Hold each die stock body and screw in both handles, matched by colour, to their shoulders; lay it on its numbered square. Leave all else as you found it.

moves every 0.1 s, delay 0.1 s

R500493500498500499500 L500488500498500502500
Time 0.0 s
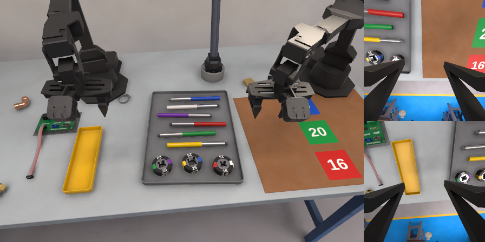C548 R441610356500600501600500502066 L557618361501600501600499502066

R503494497497499499500 L502484499497497503500
R508495493496497498500 L505478497496491505500
R517497488495493497500 L511477493495481505500
R526500483494489497500 L518478489495470505500
R536505480493484496500 L526481485496457505500
R546509477492480495500 L533487481496444505500
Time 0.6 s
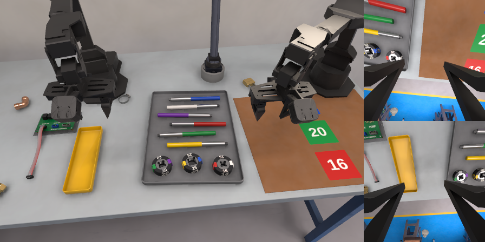C548 R444610354501600498600499508066 L559619360500600500598500518066

R555512476491477493500 L538491480497435505500
R562513476491476493500 L541493480497430505500
R566514478490475493500 L543494482497428505500
R568514481490475493500 L545496484496427505500
R569515483490475493500 L545497486496428505500
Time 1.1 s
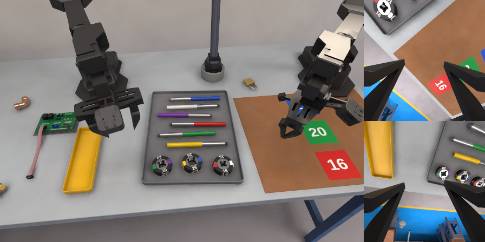C548 R463616347510599491593494536066 L573623353500600500550500587066

R570515486490475493500 L545497488496429505500
R570515489489475493500 L541496491497435505500
R570514492489476492500 L537494493497443504500
R571514496489476492500 L529492495497455504500
R571514499489477492500 L521489496496467503500
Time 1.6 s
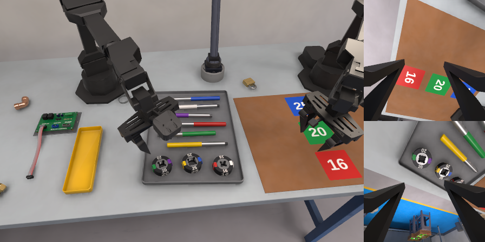C548 R489625342522596485575493566066 L589630349499600499459501591066

R570514503489478493500 L513486497496480503500
R569515506489479493500
R564516507490481493500 L504482499
R558517508491483494500
R548516506493487495500
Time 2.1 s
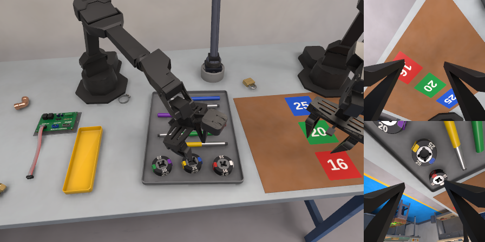C548 R514633344535592482552498585066 L594632349499600499434500575066

R538515504494490496500
R528511502496494496500
R519507500
R512501498
hold
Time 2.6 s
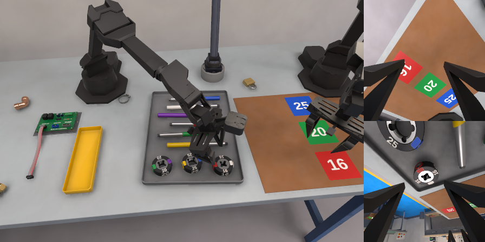C548 R527642347540590482540501591066 L594632349499600499434500575066

R506493497498500498500
hold
hold
R505494498
R505500499498501498500
R505507500
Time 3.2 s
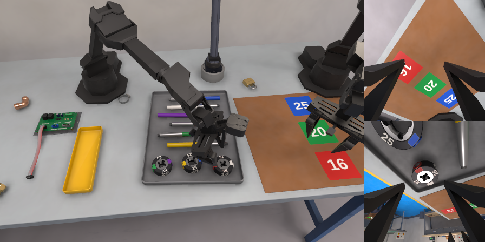C548 R527643347541590482540501592066 L594631349499600499434500575066

R505515500498501498500
R506518499498500498500
R509517496498500497500
R511514495498500498500
R512513494
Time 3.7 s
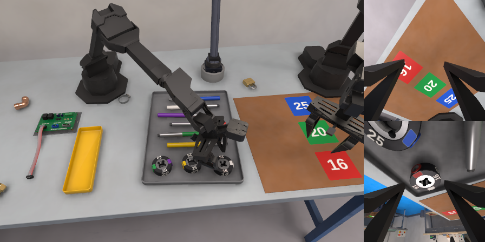C548 R529649346542588479541502591066 L594631349499600499434500575066

R512508494
R512503494498500499500
hold
R508495496
hold
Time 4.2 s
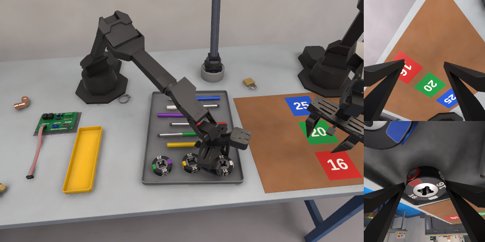C548 R532655345541589479541502591066 L594631349499600499434500575066

hold
hold
hold
R504491498499500498460
R504491498499500498460
R504491498499500498460
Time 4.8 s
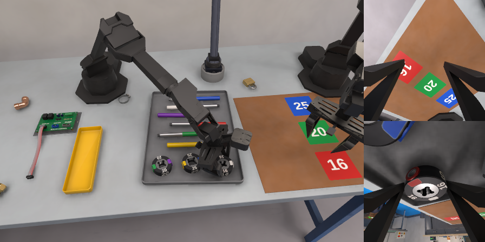C548 R532656345541589479541502591066 L594631349499600499434500575066

R503491497499500499460
R504489496498500498490
R505480494497500498490
R506470491495500497490
R507463490
R509458490
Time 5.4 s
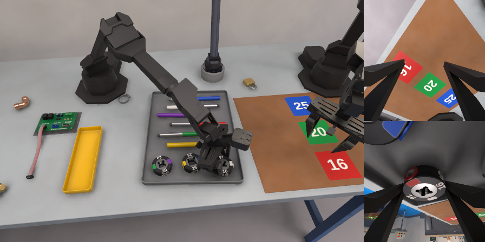C548 R532655345541589479541503591059 L594631349499600499434500575066

R510453490
R512450491
R515453496497500496500
R519459503498499497500
R527466516498497497500
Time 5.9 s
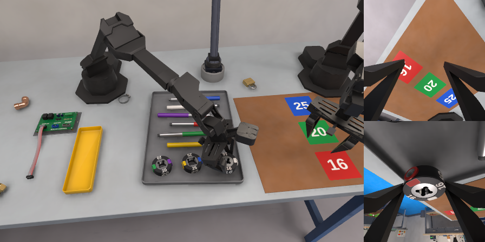C548 R534647343541589478541504591059 L594631349499600499434500575066

R534472528498495497500
R542477540497493497500
R548479549497492496500
R549481555497492496500
R547484558497492496500
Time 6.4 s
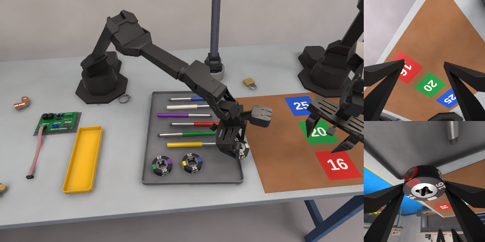C548 R545642354542588480536504593059 L594631349499600499434500575066

R541490557498492497500
R533497553498493498500
R523504543499494499500
R514510531
R508513519499497498500
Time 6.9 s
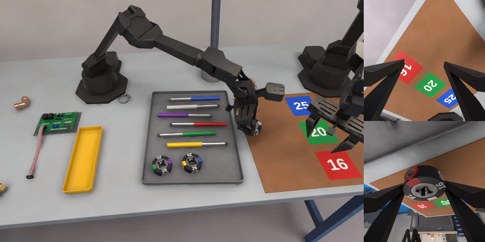C548 R558643375544588484526504596059 L594631349499600499434500575066

R504514509
R502514504
R502512501
R503509500
R504505500
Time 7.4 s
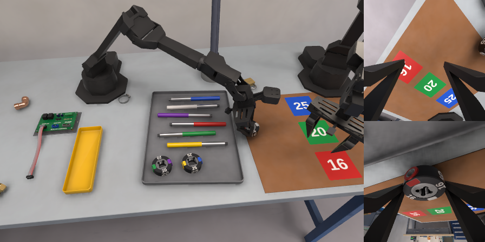C548 R559653380544589485524504597059 L594631349499600499434500575066

R504501500
R504497500
R504495500
hold
hold
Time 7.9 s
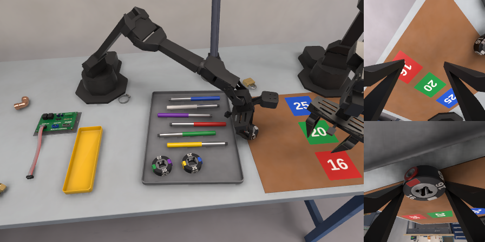C548 R559656380545588485524504597059 L594631349499600499434500575066

R506477498498500496500
R508462496497500494510
R509459496496500493500
R509459496
R508460496
hold
R508458496
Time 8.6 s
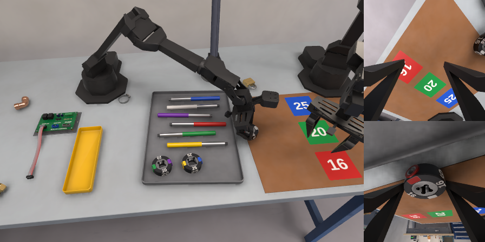C548 R559656380545588485524505597066 L594631349499600499434500575066

R507455495
R507448495
R507441495496500494500
R503435494496500496500
R497432495496499498500
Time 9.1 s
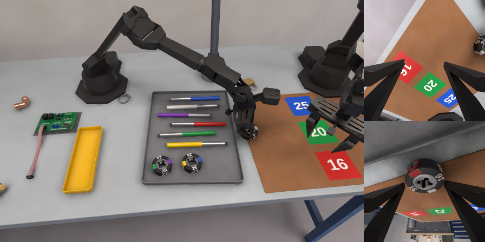C548 R559652380545588484524505597066 L594631349499600499434500575066

R487437499497497502500
R476444502498495506500
R464451506499493510500
R454457508500492513467
R445463511501491515500
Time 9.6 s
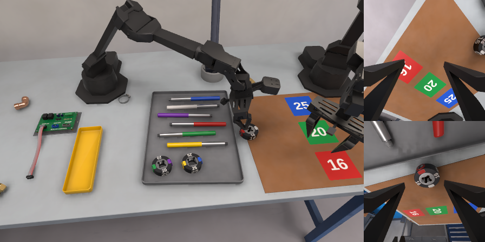C548 R551642381534593487517507598065 L594631349499600499434500575066

R441466513501491516500
R442471514501491515500
R447476513501492513500
R457482510501494509500
R468486507500496505500
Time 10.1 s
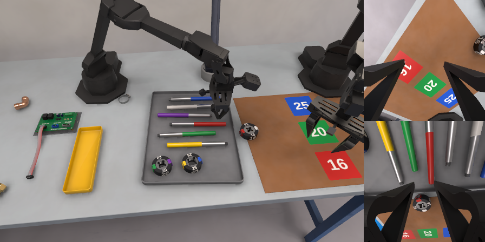C548 R529640386510599494503505600033 L594631349499600499434500575066

R479488504
R488487501
R495485499
R499481498497499496500
hold
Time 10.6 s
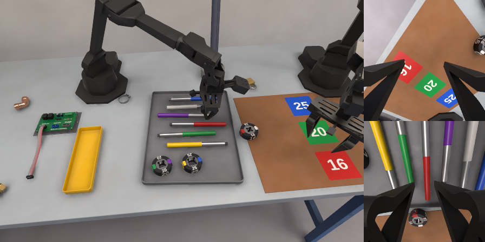C548 R522644388503600496500504600033 L594631349499600499434500575066

R502478497
R502480498
R503490500499500497500
R504502502500501499500
R506510504
R507518505501501500500
R506523504
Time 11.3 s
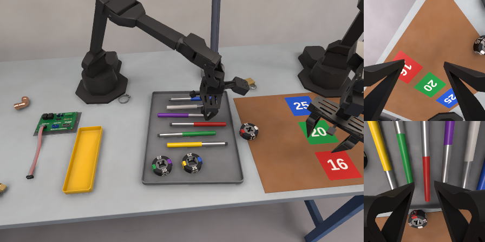C548 R522646389503600496501504600033 L594631349499600499434500575066

R504524503
R503522502
R502520501
R502515501
R501510501
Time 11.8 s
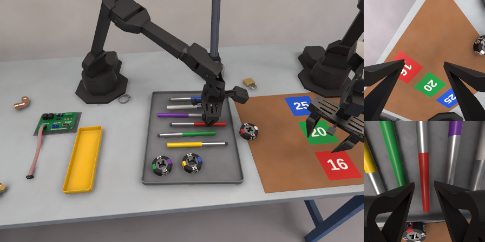C548 R523655389503600497501503600033 L594631349499600499434500575066

hold
hold
hold
R502499500
hold
hold
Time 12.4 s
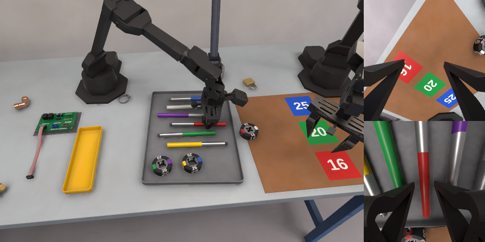C548 R523657389503600497501503600033 L594631349499600499434500575066

R502497500499500499481
R502497500
hold
hold
R502494500
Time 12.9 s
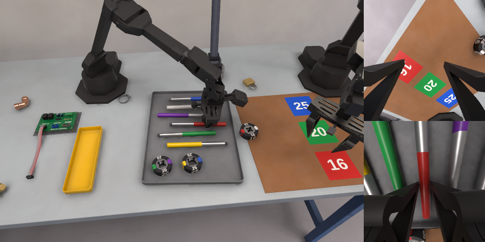C548 R523658389502600497501503600016 L594631349499600499434500575066

R505480498497500496500
R507465496496500494500
R504458497495500495500
R501452498494500495500
R499445500493500495500
R497442503492498495500
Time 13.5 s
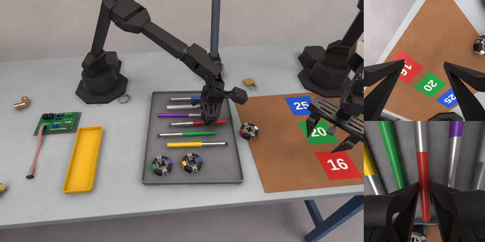C548 R522654389502600495501505600016 L594631349499600499434500575066

R494442507492496496500
R491444510492493496500
R489447514493490497500
R487451515493487497500
R485454516493485496500
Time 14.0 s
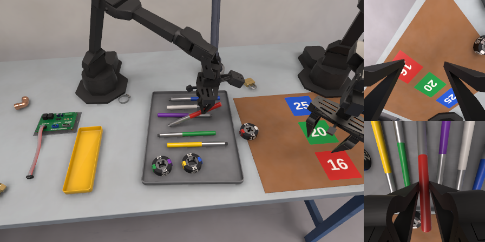C548 R518642393501599489494511599016 L594631349499600499434500575066

R484456516492484496500
R481458514492484496500
R479461513492484496500
R476463511493484496500
R474464509493484496500
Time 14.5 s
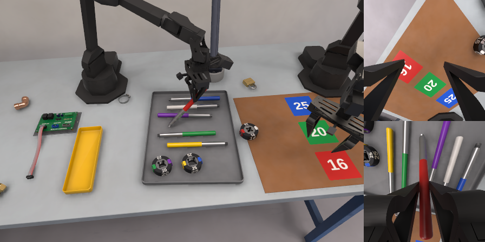C548 R511634399503599483473517595016 L594631349499600499434500575066

R472465505492484496500
R470465502492484496500
R468464499492483496500
R466464495492482496500
R465463492492482495500
